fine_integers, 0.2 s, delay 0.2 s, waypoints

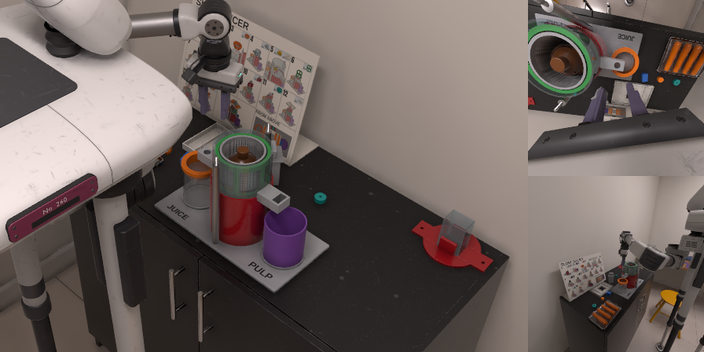R 589 105 268, 0 0 -100, -38 93 0, 36. Base. Camera -380 -844 1267, 58 48 -66, 67 -74 5
58850,10538,26806,-6023,30831,-11,3592,0,0,0

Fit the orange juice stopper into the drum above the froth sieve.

61055,21461,16165,-5349,30956,-11,3592,-56,-23,2
